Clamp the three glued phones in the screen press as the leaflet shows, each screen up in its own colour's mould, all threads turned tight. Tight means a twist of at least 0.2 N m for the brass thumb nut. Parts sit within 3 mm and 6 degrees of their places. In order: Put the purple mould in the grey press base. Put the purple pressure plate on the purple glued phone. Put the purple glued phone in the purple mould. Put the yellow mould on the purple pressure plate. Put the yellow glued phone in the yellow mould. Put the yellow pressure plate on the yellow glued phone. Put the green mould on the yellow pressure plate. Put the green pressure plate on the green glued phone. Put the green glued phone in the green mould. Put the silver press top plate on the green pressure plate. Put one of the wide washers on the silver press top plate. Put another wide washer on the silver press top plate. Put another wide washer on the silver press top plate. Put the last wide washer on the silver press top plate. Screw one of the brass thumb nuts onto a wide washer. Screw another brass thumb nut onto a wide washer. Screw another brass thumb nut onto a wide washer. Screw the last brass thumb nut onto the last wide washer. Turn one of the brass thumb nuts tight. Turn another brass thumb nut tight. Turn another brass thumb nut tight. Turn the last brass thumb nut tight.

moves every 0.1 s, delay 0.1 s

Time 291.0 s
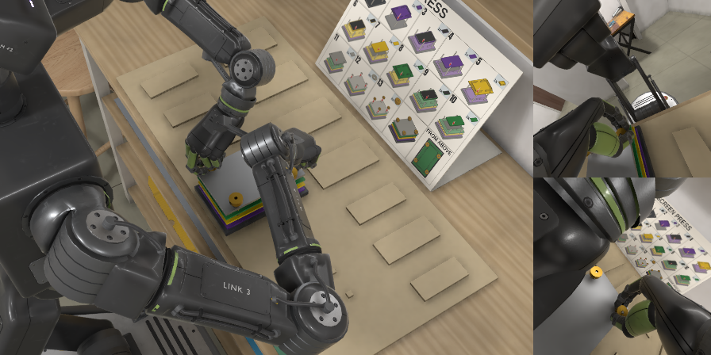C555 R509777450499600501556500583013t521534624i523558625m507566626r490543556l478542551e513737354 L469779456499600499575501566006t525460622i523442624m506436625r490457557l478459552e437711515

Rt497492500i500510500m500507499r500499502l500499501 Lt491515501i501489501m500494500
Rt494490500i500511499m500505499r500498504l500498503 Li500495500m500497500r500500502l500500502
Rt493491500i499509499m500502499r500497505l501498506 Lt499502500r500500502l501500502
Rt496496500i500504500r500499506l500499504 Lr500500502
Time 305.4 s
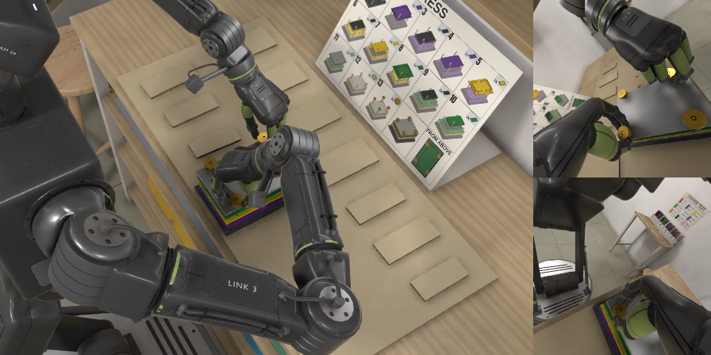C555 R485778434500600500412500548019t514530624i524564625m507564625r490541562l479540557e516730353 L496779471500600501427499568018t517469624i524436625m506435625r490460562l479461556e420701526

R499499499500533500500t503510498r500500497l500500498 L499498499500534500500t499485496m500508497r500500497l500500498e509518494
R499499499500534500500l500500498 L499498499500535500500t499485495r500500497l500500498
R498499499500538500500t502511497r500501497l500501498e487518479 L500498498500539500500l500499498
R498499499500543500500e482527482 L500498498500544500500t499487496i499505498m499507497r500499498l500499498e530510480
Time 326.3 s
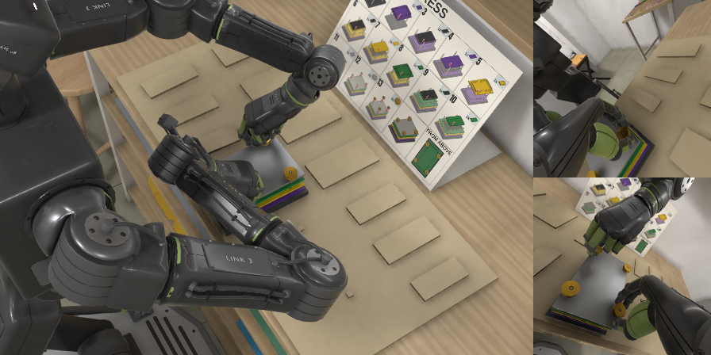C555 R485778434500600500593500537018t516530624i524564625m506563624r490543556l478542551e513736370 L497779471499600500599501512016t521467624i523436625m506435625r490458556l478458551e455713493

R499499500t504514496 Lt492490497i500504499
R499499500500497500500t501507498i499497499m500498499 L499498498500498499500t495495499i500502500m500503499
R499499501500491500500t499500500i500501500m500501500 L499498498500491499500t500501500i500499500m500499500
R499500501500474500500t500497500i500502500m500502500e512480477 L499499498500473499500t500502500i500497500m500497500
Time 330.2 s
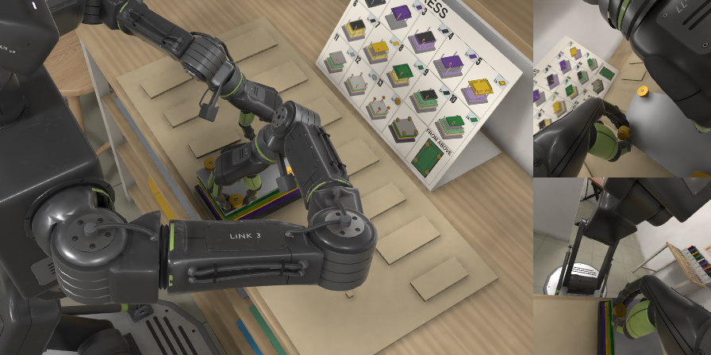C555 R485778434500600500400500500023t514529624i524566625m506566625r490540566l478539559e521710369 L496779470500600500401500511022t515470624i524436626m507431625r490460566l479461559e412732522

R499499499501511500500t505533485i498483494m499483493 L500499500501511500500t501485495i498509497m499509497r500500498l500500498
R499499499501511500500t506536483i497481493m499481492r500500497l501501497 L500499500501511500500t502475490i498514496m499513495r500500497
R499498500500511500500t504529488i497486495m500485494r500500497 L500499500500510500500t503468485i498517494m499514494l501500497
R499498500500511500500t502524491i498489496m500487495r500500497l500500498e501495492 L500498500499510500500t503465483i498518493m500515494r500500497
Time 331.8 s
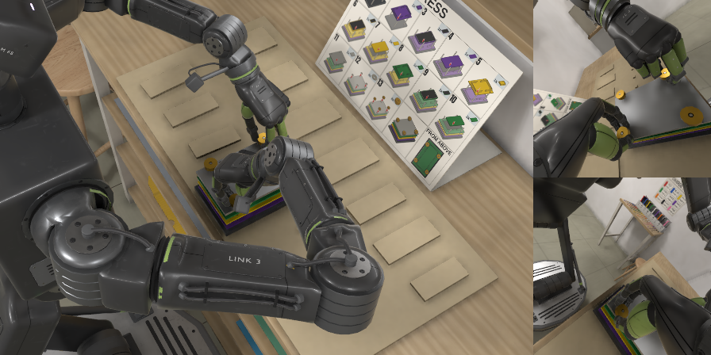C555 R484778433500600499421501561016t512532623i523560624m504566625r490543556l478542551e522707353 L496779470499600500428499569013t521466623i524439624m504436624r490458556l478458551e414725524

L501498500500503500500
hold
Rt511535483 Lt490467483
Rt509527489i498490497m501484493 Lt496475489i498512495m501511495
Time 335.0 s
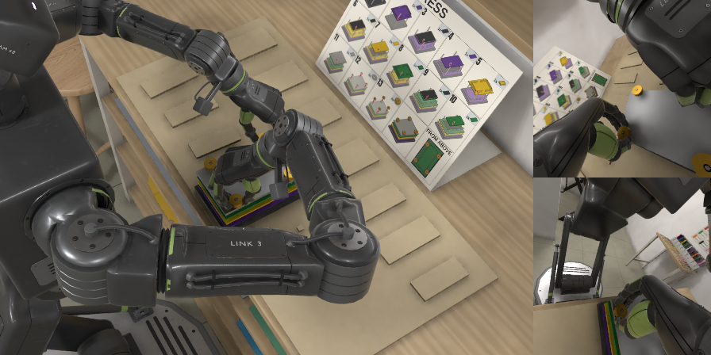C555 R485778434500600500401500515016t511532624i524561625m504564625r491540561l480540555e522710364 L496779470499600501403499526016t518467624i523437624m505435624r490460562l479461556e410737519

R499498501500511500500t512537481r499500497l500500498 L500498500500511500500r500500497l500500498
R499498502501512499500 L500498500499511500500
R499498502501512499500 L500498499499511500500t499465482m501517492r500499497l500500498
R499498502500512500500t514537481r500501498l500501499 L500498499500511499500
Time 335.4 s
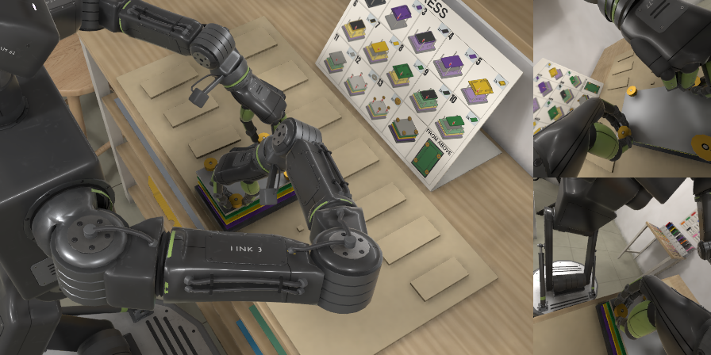C555 R485778434500600500404500529015t509532623i524561625m504564625r490540558l479540553e522709360 L496779470499600500408499540015t520467624i523437625m504437625r490460559l479461554e410735521

R500498502500512500500 L500498499500511499500
R500498502501512500500t515538481r500501499l500501499 L500498499500511500500t496465482r500499499l500499499
R500498502501512499500 L500498499500511500500
R500498501500512499500t517538481i496479491r500502499l500501499 L499498499500511500500
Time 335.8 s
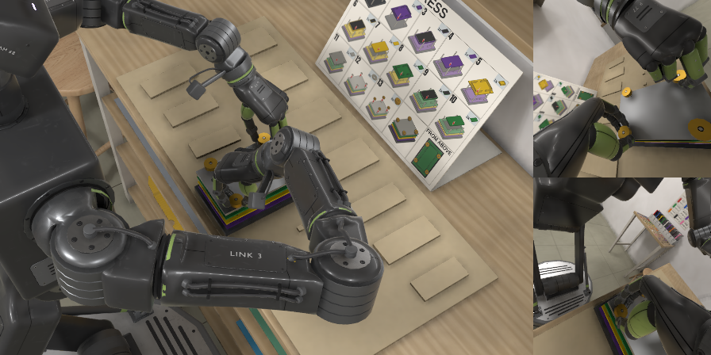C555 R485778434500600500412500547016t508532623i524561626m504564625r490541557l478541551e522708356 L496779471500600501417499556015t522467623i523436625m506438624r490459557l479460552e411734521

R500498501500512500500 L499498499500512500500t493465483m500515493r499499499l500499499
R500498500501512500500e500493493 L499498499500512500500t491466482i498518493
R499498499500511499500 L499498499500511500500
R498498498500508499500t517538480i494476489m502486493 L499498499500508500500
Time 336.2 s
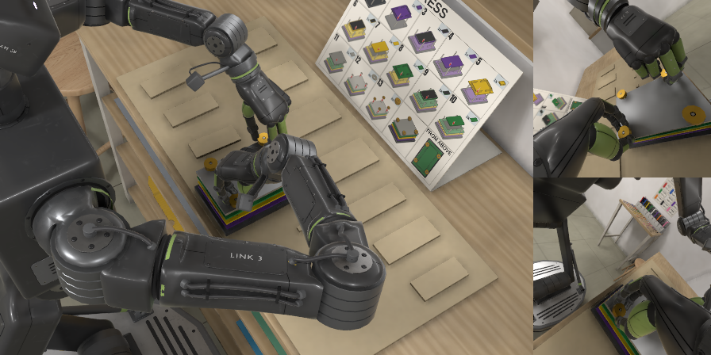C555 R485778435500600500421500561014t509533623i526562626m503561624r490542556l478542551e522707353 L496779471500600500428500569015t523467623i523436625m506438624r490458556l478458551e412733521

Lt490466482r500499500
hold
Rt518537480i493475488 Lt489466482
Rt515533485i493479491m500488495 Lt489470486i499515495m500513494
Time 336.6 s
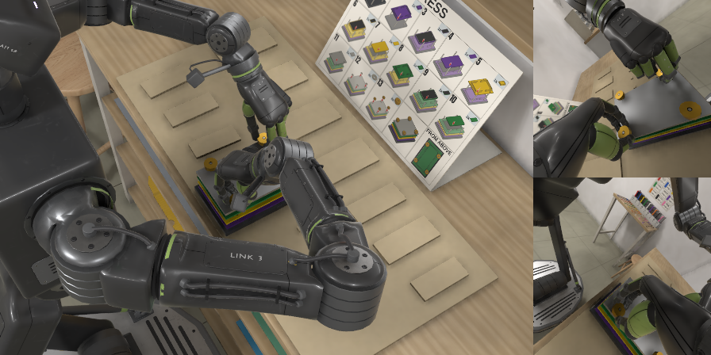C555 R485778435500600500424500565014t510533623i527562626m506561624r490542556l478542551e522705352 L496779471500600500431500572015t523467623i523436625m506438624r490457556l478458551e413733521

Rt508515496i498490497m500495498 Lt495487496i500506498m500505498
Rt500500499i504498500m500501500 Lt500501500i500499500m500499500
R498498497t500498500i502501500m500503500 Lt500502500i499497500m500497500
Rt500496500i501503500m500504500 L499498499t499504500i499496500m500496500
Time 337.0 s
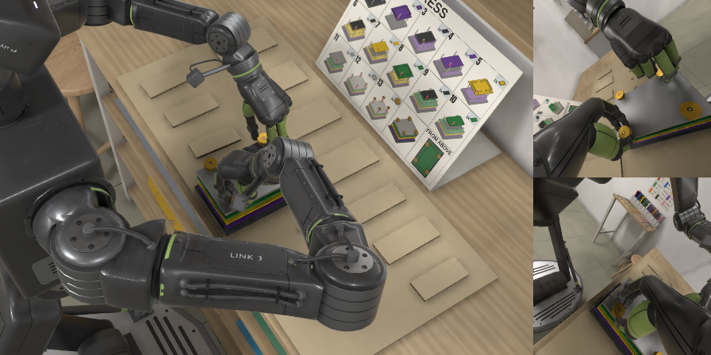C555 R485777435500600501424500565018t509531623i527564626m506563624r490542556l478542551e522705352 L496779471500600500431500572018t524468624i524435625m506436625r490457556l478458551e413733521

Rt503490500i499510499m500511500r500500503l500499503 Lt496509500i500492500m500492500r500502503l500501503
Rt506490500i498508499m501512500r500499504 Lt493510500i500495500r500503504
Rt505495500i497504499m501508500r500497504l501498506 Lt494506500i500499500m501497500r500502507l501502506
Rt503499501i498500500m500498501r500499505l500499503 Lt496501500
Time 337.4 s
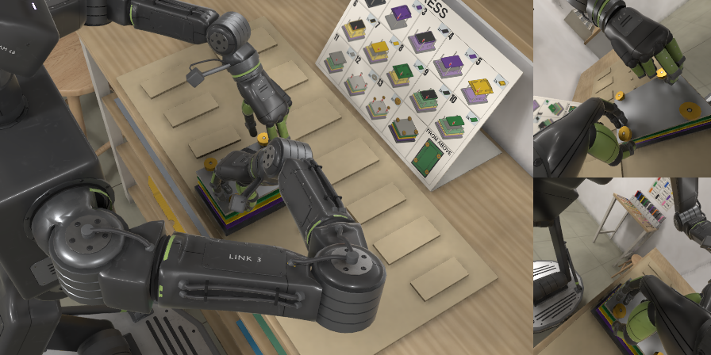C555 R485777434500600500424500565038t513521624i526572625m506575624r490542559l478541554e522705352 L496778470500600500431500573035t518478624i523428625m506428625r490460560l478460554e413732521

Rt501501501r500499504l500500503 Lm500500501r500500504l500500503
R499498499r500500504l500500502 L499498499r500500502l500500502
R501490500m500499500 L497490499500499500500i501500500r500500502
R504481500500499500500r500500502l500500501 L494482499500498500500
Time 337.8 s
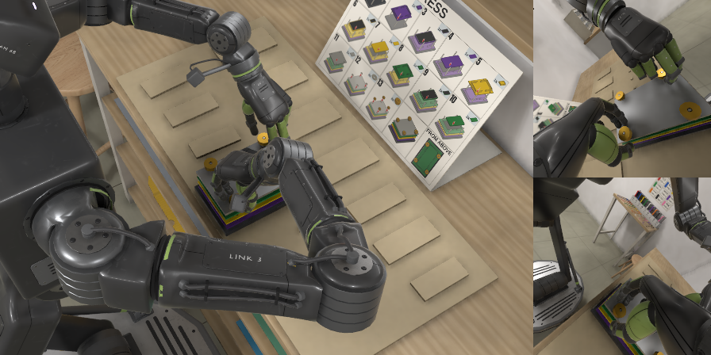C555 R485777434500600500424500565035t515522624i524572626m506572625r490540564l478540557e522705352 L496778471500600500431500573034t516478624i523429625m506428625r490460565l478460558e413732521

R516483502500496500500l501500501 L481484497500495500500l501500501
R531491505500494500500 L467491495500492500500
R537497510500493500500 L461497491500489500500
R537499515500492500500l500499501e501505519 L461499485500488500500
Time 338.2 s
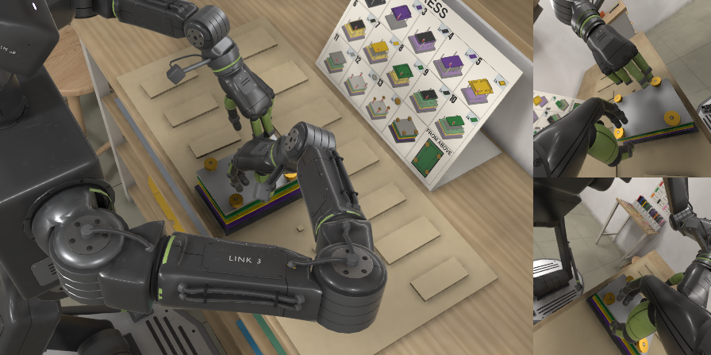C555 R495771436500600500420500560035t515522625i524572626m506571625r490540566l479540559e522704352 L486772469500600500424500565034t516478624i524429625m506428626r490460566l479461559e407730524

R532499523500492500500e501503532 L466500476500488500500
R527500530500491500500 L472500469500488500500
R518505526500481499500i499500500 L480505473500484501500
R511510517500468499500 L487510482500478501500
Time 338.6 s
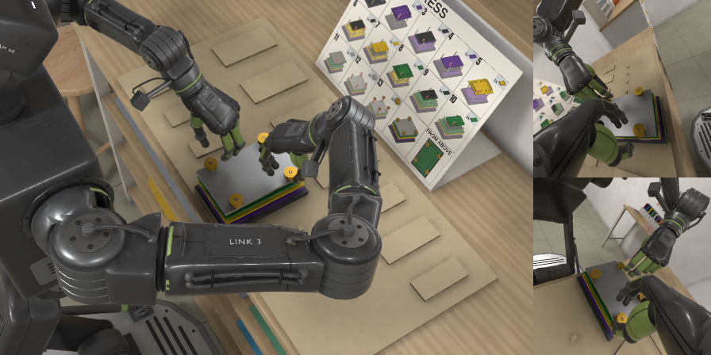C555 R508771445499600500413499550035t515522625i524572626m506571625r490540566l479539560e522707364 L474772460500600500415500552034t516478624i524429625m506428626r490460566l479461559e398733525

R505512508500461499500e489507552 L493513491500476500500
R501512503500461499500 L497512496500477499500
R500507500500474499500 L499508498500485499500
R499502498500490499500
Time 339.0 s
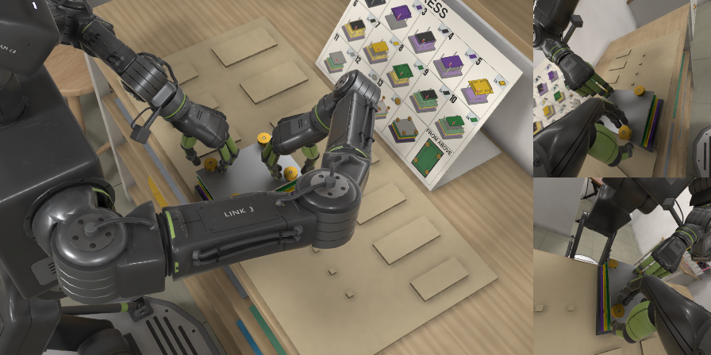C555 R511777450500600500400500494035t515522625i523572625m506571625r490540566l479539560e518711385 L470778455500600500402500518034t516478624i524429625m506428626r490460566l479461559e399743519

R500500498 L500500499
hold
hold
hold
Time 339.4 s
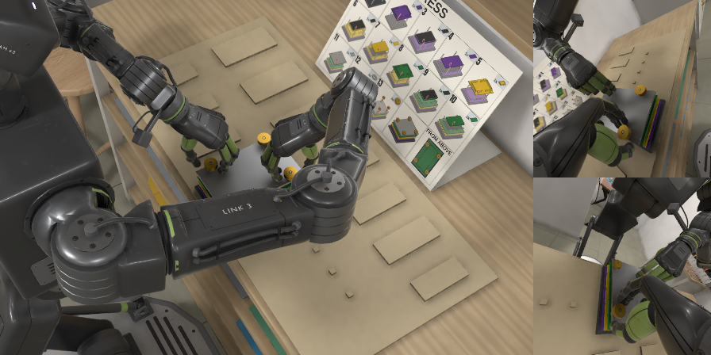C555 R511777450500600500401500490035t515522625i523572625m506571625r490540566l479539560e517711388 L470779455500600500401500516034t516478624i524429625m506428626r490460566l479461559e399744518

hold
R500500498500502500500t500506500i500495500m500495500 L500498498500502501500t499496501i500504501m500506500
R500500498500505501500 L500497498500505501500
R500500498501508501500t500505500i500494500m500495500 L500497499500507500500t500496500i500505500m500506499
R499500498501512500500t500505500i500494500m500495500 L500499499500511500500t500494500i500507500m500506500
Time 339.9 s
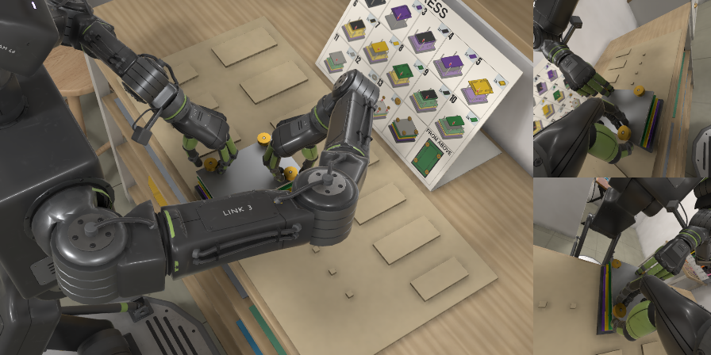C555 R511778450500600500400500495026t515527625i523567626m506567625r490540566l479539560e517711387 L470778455499600500402499521026t515474625i524433626m506433626r490460566l479461559e399743519

R499499498500526500500t500505500i500499500m500495500 L499500499500526500500i500506500
R500499499499541500500t500502500m501500500e510497462 L499499499500541501500t500498500i500506500m500499500e501470517
R500499498500546500500t501505499i500496499m500498499r500500499l500500499 L499499500500546501500t500496498i499504498m500503498e510466516
R499499498500546500500t502511496i499492498m500494497r500500497l500500498 L499499500499546500500t501490497i498506498m500506497r500500497l500500498
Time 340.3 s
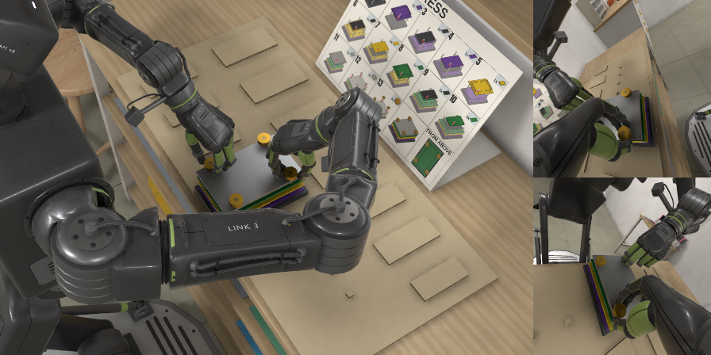C555 R511778450500600499408500540022t514529625i524566626m507566626r490540566l479539560e520711376 L470778455499600501422499562021t515472625i525437627m506435626r490460566l479461560e399736523

R499499498500543500500t502515495i499490497m499490495l501500497 L499498500499543500500t501484495i498508497m500509497
R500498499501539500500t503514496i499492498m499490496r500500497l501501497e503484475 L499498500499539500500i498509497r500500497l501500497
R500498500501533500500t506513496r500500497e502476484 L500498499499533500500i499510497r500500497
R501498499500532499500t508513496i498493498m500491497r500500497l501500498 L500498499500531500500m500508497r500500497l501500498
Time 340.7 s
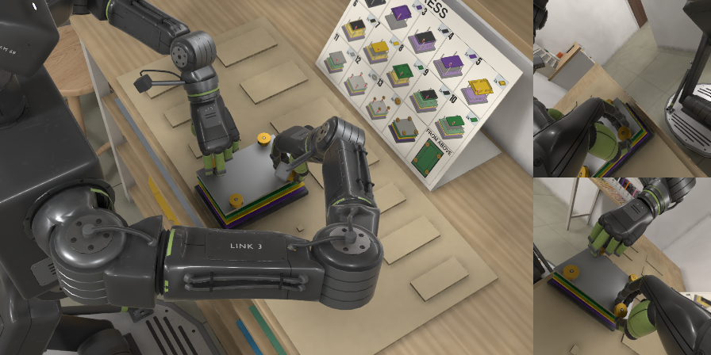C555 R511778449500600500443500582018t511531624i525563625m506565625r490540563l479539557e522707361 L470778455499600500466500594019t515471624i524437626m506437625r490460563l479461557e407728525

R500499498500530499500t509513496r500500497l500500498 L499498500500529500500r500500497l500500498
R499499497500527500500 L499498499500526500500r500500497l500500498
R497499498499524501500t510513497i497490497m500493498r500501497l500500498e500494498 L499498499500524500500
R498499499499523500500e500516492 L499497500500523500500r500499498l500499498e512502496
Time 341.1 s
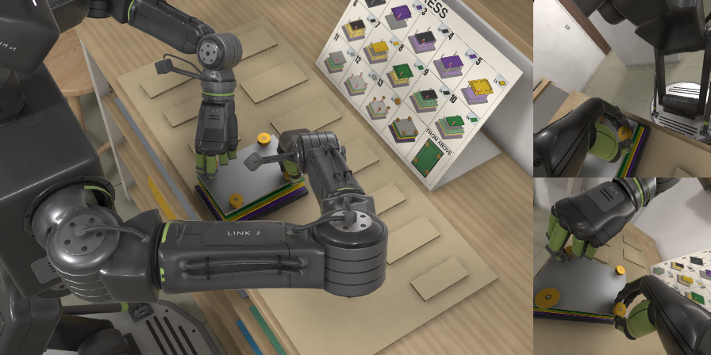C555 R511778449499600500488500599018t514532623i525564626m506565625r491540559l479540554e523695359 L471778455500600500514500599019t516471624i525437626m506437625r490460559l479461554e416728522

R499499499500524499500i497492497l500501498e499529488 L499497500501523500500e509501497
R499500499500532499500m500491496r499501499e497544490 L500498499501532500500e529494486
R500499499499544500500e493556497 L500498499501543501500r500499498l500499499e539487481
R502498499500540500500 L500498499500538501500
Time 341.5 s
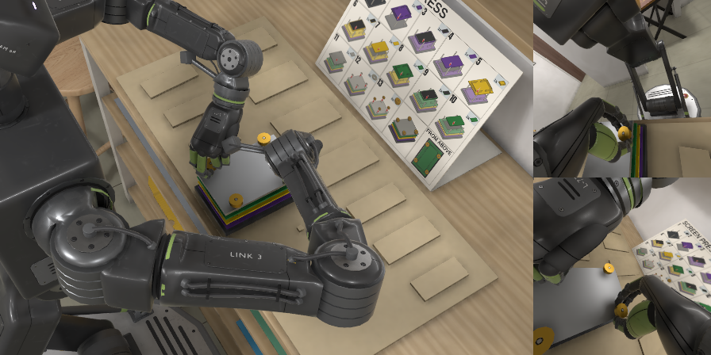C555 R509778449499600500530500595017t516533624i524562625m506567626r490541557l479541552e522707355 L471778455500600500556500583019t515471624i525437626m506437625r490459558l479460552e425727517

R504498498500521499500t502510496i498494498m500488495r500501499l500501499 L499498499500519501500
Lr499498499l500499499
Rt501512496m499489496r500501499
R502499498500501499500r500501499
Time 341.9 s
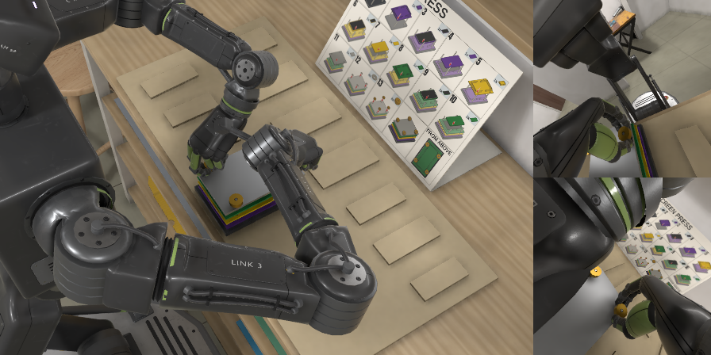C555 R510778450499600501555500583018t518532624i523562625m507566625r490542556l478541551e520718356 L471778455499600500575501566019t515471624i525437626m506437625r490458556l478458551e433725513

hold
hold
R502499497
Rt501513496i499495499
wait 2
R501499498499497500500t500506498i500497499m500495498 L500498500500497500500t501492498i499504499m500504499
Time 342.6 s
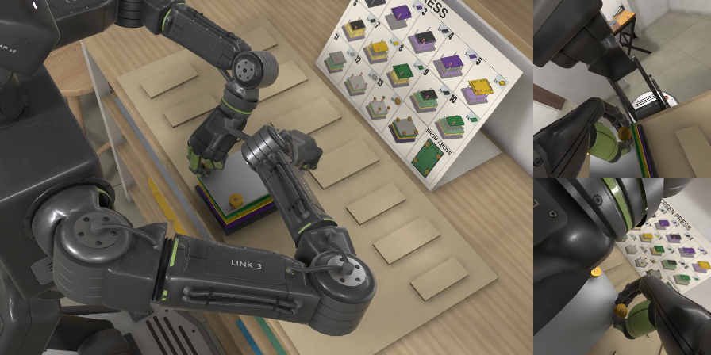C555 R510778450499600501556499583018t517531624i523562625m506566625r490543556l478542551e520718356 L471778455499600500575501566019t515471624i525437626m506437625r490457556l478458551e434725513

R501499498499492500500t500499500i500500499m500499500 L500499500500491499500t500499500i500500501m500501500
R501499498499477499500t500498500i500502500m500502500 L500499500501474499500t500502500i500498500m500498500
R500500498499464499500t500496500i499504500m500504500 L499499499501458500500t500504500i500496499m500496499e469501520
R500499499500462500500e504475497 L499500500500455500500t500505500i500494499m500495499r500501502l500501501
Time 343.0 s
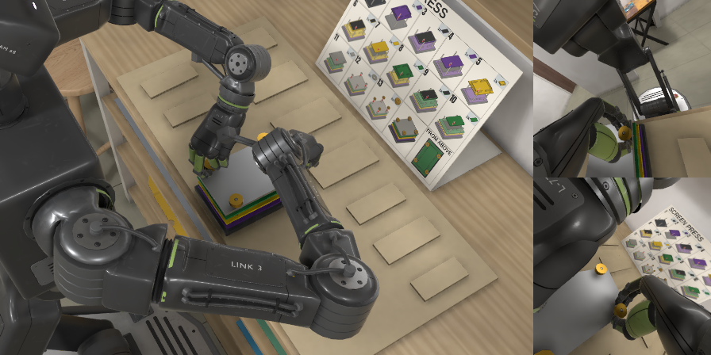C555 R510778449500600500534500594022t517530624i524565625m507567626r490543556l478542551e521716354 L471778455499600501554500584023t515473624i525435626m506435626r490457556l478458551e429726515

R500499499501466501500 L499500500499459499500t500503500i499495500r501503503l501502505
R500498500501468500500 L499499499499462499500t500501500i499498500r500502506l500501503
R501498500501469500500 L499499499500464499500r500501504l501501505
R501498501501469500500 L499499499500464499500l501501504
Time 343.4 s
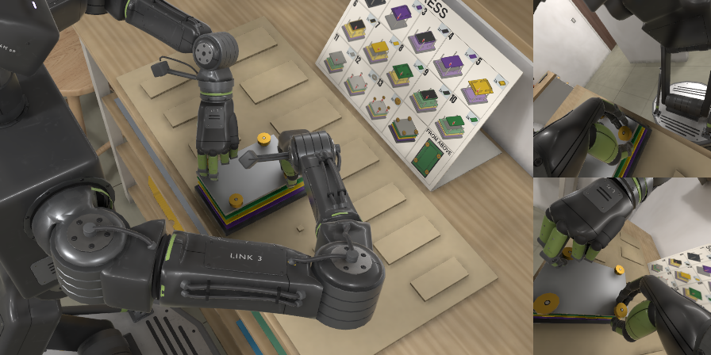C555 R510778449500600500483500599027t517527624i523567625m507570626r490543556l478542551e522707354 L471779455499600500495500600031t515476624i524430625m506431625r490460560l478459555e415726523

R500498501501468500500e497523510 L498499499500462500500r500500502
R499498500500465500500r500500501 L498500499500459500500r500500502l500501502e474513502
R499499499500464500500t499499500i501501500m500499500r500499502l500499501 L499500498500458499500r500500502e474531493
R499499500501476500500r500498506l501498506 L499499499499471499500r500500502l500500501
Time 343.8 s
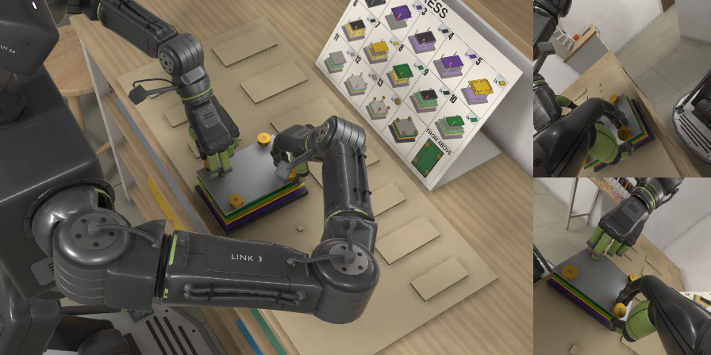C555 R511778449500600500437500578027t517527624i523567625m507570626r490543556l478542551e521714359 L470779455499600500440499580031t515476624i524431625m506430625r490460563l478461559e403728526

R499498500501491500500t499498501i500502501 Lr500500502
Rt499498501r500499502l500499503 L500499500501498500500r500500502
Rt499499500i500501500r500500502l500500502
Rr500500502
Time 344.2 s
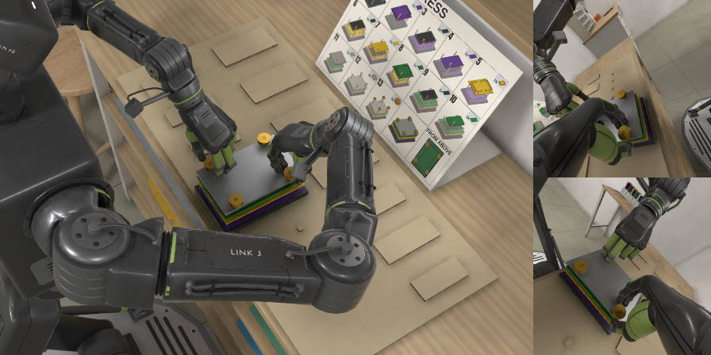C555 R511777450499600500426499568030t516524625i523569626m507569626r490541561l478539556e521715363 L470778455500600500426500568031t515476624i524431625m506430625r490460566l478461559e399734524

Rl501499502
Rr500500502l500500502
Rr500500502l500500502
Rr500500502
hold
Rt500504500i500496500m500495500 Lt500495500i500505500m500505500
R500500499500501500500m500494500 L498498499500501500500
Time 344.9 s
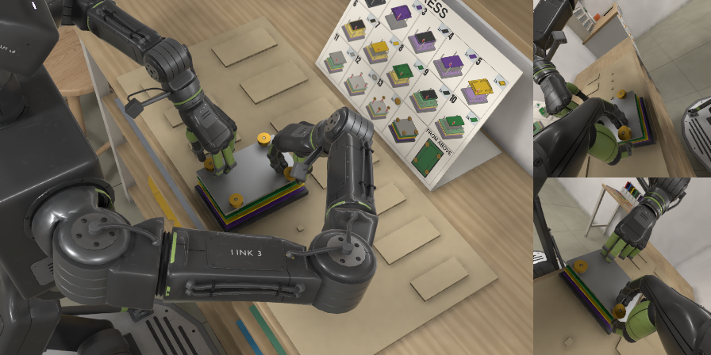C555 R511777450500600500427499568030t515524624i524569625m507569626r490541565l478539560e521715363 L470778455500600500426500568031t515476624i524431625m506430625r490460566l478461559e399734524

R500501499500502499500t500504500i500496500m500494500 L497497499500502500500t500495500i500505500m500505500
R499501499499503499500t499504500i500496500m500499499 L498498500500503500500t500496500i500505500m500505500
R499500499499504500500t499500500i499500500m500498499 L499498500500504500500t500496500i500501500m501500500
R500499498500506500500t501513496i499494498m499492497r500500499l501500499 L499499500500506500500t501488497i499507498m500507497r500500499l501500499
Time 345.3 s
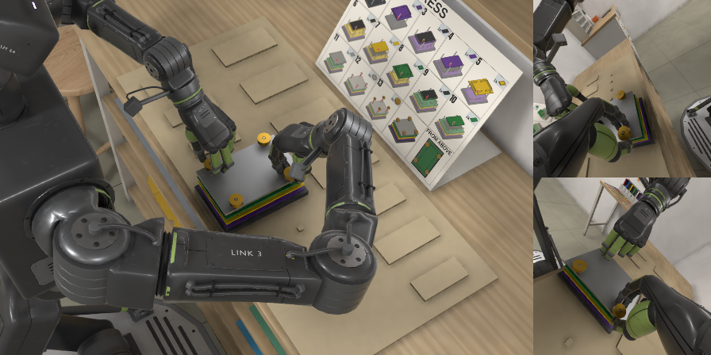C555 R511778450500600500428500569022t516528624i524565625m507564626r490541565l478539560e521715363 L470778455500600500428500569022t515471624i524435626m506434626r490460566l478461559e399734524

R499499499501508500500t503525491i498488496m499486495r500500497l501500497 L499499500500508500500t503474490i498514495m499514494r500500497l501500497
R499499499500510500500t504528489i498485495m499484493 L499499499500510500500t505463481i497521491m499520489
R499499499500511500500r500500497l501500497 L499499499500511500500t504464482m499520490r500500497l501500497
R499499499500511500500t506529488i498486495m499485493r500500497 L499498499500511500500t504463482i496522492m500520491r500500497
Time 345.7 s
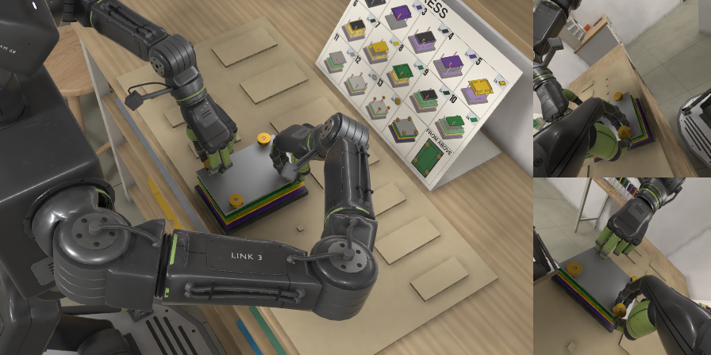C555 R511778450500600500437500578018t514531624i523564625m506563625r490541563l479539557e521715360 L470778455500600500437500578017t515468624i525436625m505436625r490460564l479461557e400733525

R499499499500511500500t507532486i498484494m499483492l500500498 L499498499500511500500r500500497l500500498
R499499499500511500500t509535483i497483493m499481491r500500497l500500498 L499498499500511500500r500500497l500500498
R499499499500511500500l500500498 L499498498500511500500
R499499499500511499500r500501497l500501498 L499498498500511500500i494519492m498521490r500499497l500499498
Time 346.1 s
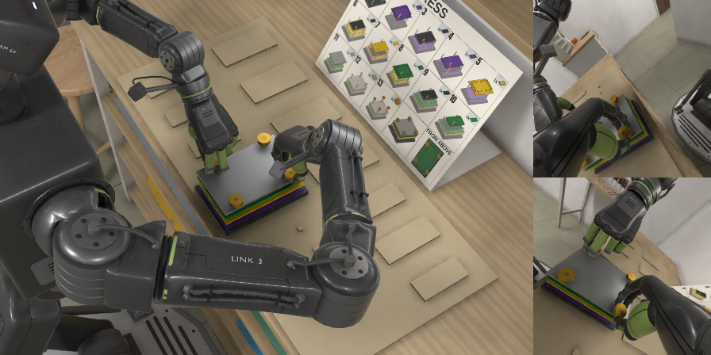C555 R511778449500600500451500587016t511532623i524563625m506563625r491540560l479539554e521714357 L470778455500600500451500587016t515468624i526438625m507436626r490460560l479461554e402732525

R499499499500511499500t512535483l500501498 L498498499500511500500
R500499499500511500500 L499498499500511500500
R500499499500512500500r499501499l500501499 L500498499500511500500i497520492r500499499l500499499
R500499499500512500500 L500498499500510500500t503469486i498517493m503516492
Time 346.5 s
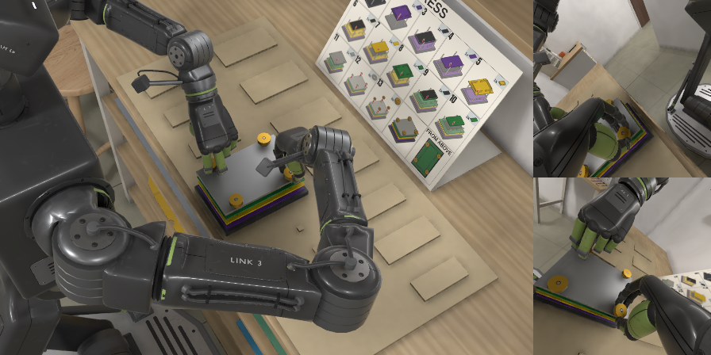C555 R511778449500600500466500594016t509532623i523562624m506563625r491541557l479540552e521712355 L470778455500600500467500594015t516468624i523438625m502438625r490459557l479460552e405731524

R499499499500512500500t515535483m499480490r499501499l500501499 L499498499500510500500t500474489i499515494m504513494r499499499l500499499
R499499499500511500500 L499498499500511500500m503512494r499499499l500499499
R499499499500511500500 L498498499500511500500t500470487i497516494m501515493
R498498499500512500500t515534483i497480493m503487494r500501500 L498498499501511500500t501465484i496517493m500517491r500498499
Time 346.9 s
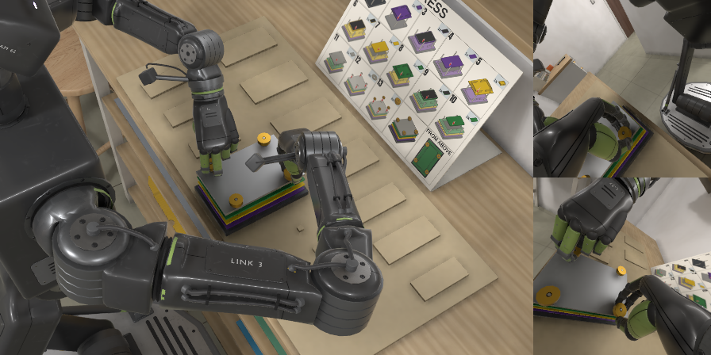C555 R511778449500600500482500598013t510533623i524564624m502559623r490542556l478541551e521711353 L470778455500600499482501598016t516469624i525438625m506437625r490458556l478458551e408731523

R498498499500511500500e500498501 L498498499500511500500t502464483i495518493m500518491
R497499500500507500500 L498498499500507500500t503463481i495519492m500519490r500499500
Rt516533483i495478491m501486493
hold
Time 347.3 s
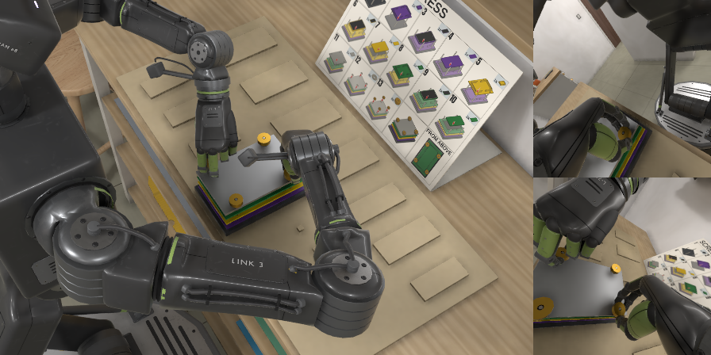C555 R511778450500600501496499600013t510534622i525564625m505559624r490543556l478541551e521710353 L470778455500600500497500600016t516469624i524438625m506437625r490457556l478458551e411731522

R496499499t517533483
Rt514528488i496482493m499489494 Lt501469487i498516494m500516493
R494499499499498500500t505511497i500492498m499496499 L499499499500497500500t500488496i499506498m500506497
R494498500499494500500t498499500i501500500m500502501 L500500499500493500500t500501500i499499500m500499500
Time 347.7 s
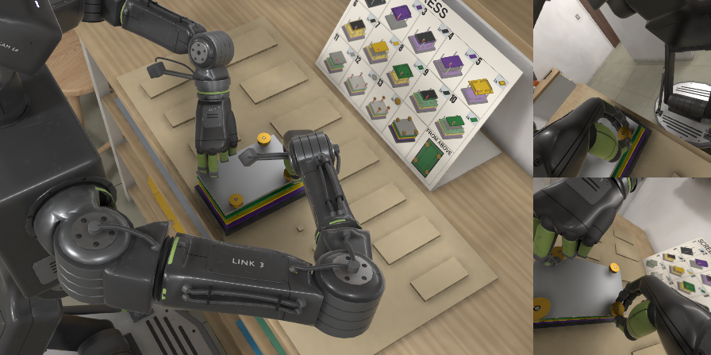C555 R512778450500600501497499600013t512534623i523565625m507558624r490543556l478541551e521710352 L470778455500600500497500600016t516469624i524438625m506437625r490457556l478458551e412731522

R494499500499484500500t498497500i501502500m500505501 L500500500500486500500t500503500i499497500m500497500
R495500499499473500500t499496499i501504499m500506500 L500500500500478500500t500504500i499495500m500495500
R497499500500468500500t502493500i500505499m500509500r500500503l501498502 L499500500500474500500t500505500i499494500m500494500r500500503l500501501
R497499501500463501500t504494501i499505500m501508500r500500504l501498505e497523517 L499499500500470500500m501496500r500502506l501502505
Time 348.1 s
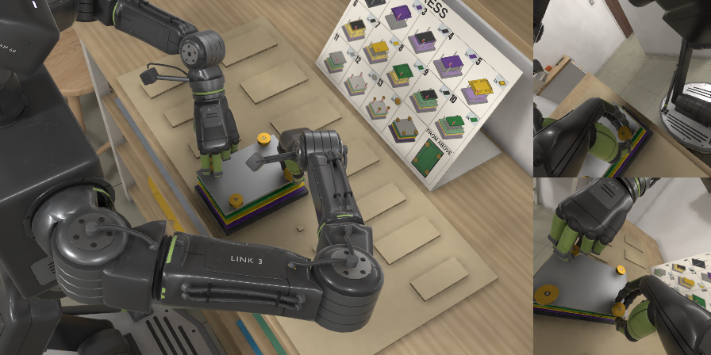C555 R512778449501600499474501597021t510530623i525568625m506563624r490543556l478541551e522710355 L470778455500600500476500597024t515473624i524434625m506434625r490457556l478458551e407731523

R498499500500457501500i499500501m501506501r500496505l500499504 L499500500500465500500t500502500i500498500m501499500r500504505l500502504
R499499500500453501500t503499501m500501501r500498505l500499503 L499500499500461500500r500502505l501501505
R500498501501450500500r500500503l500500502 L499499499500459499500r500499503l501501504
R500499501501449500500m500498500r500501503 L499499499501458499500r500499503l501501504
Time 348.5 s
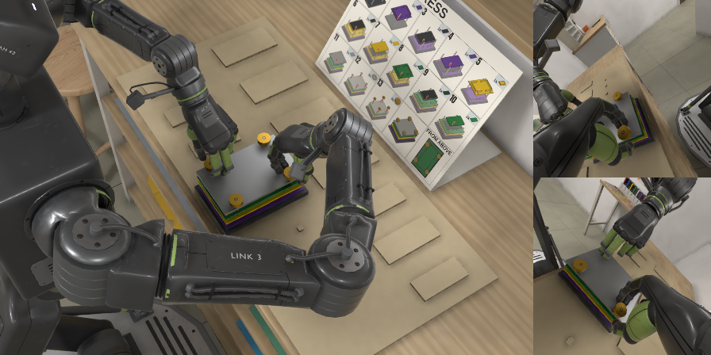C555 R511778449501600499428501570032t514524624i524571625m507571625r490540561l478539555e520718365 L470779455499600500437500577031t515476624i523430625m506430625r490460562l478460555e399734524

R499499501500448500500r500500502l501500502 L499499499501456500500r500500502l500500502
R499498500499458500500e488495545 L500499499500464500500l500500501
R500498499499479500500r500499501l500500502 L500499499500482499500r500501501
R500498499500494499500
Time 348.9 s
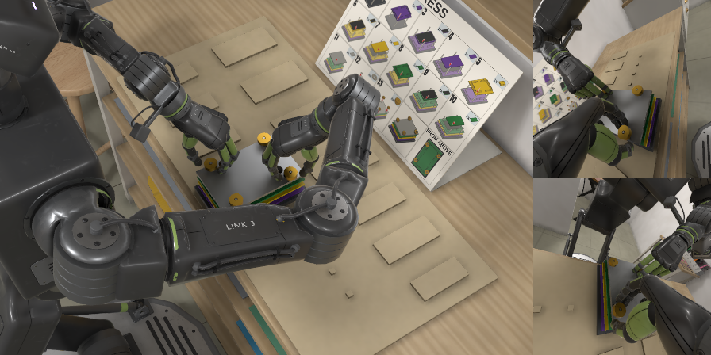C555 R511778450499600500400499495031t515524624i524570626m506569625r490541565l479539558e516718385 L470778455500600499402500520031t515476624i524430625m507430625r490459565l479461559e399743519

Rr500500501l500500501
hold
hold
L499499499
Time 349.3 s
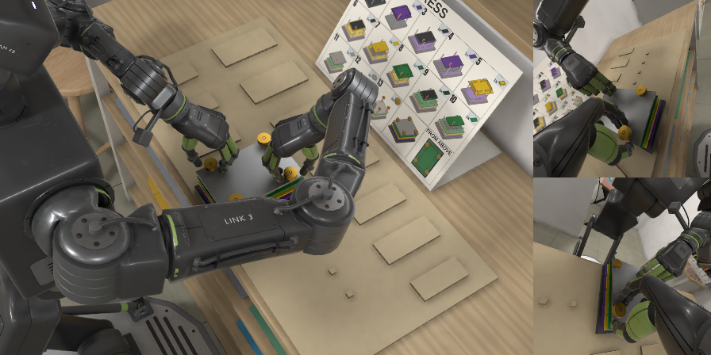C555 R511778450500600500401500490031t515524624i524570626m506569625r490540566l478539559e516717387 L470778455500600500401500516031t515476624i524430625m507430625r490460566l479461559e399744518

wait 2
R499499498500503500500t500504500i500494500m500495500 L500499499500502500500t500496500i500505500m500505500
R499499497500505500500 L499499498500505501500
R499499498500507500500i499494500m500495500 L499499499501507500500t499496500i500505500m500505500
R500499498500511500500t500503501i499499500m500500499 L499499499500511500500t499497500i500505500m500500499
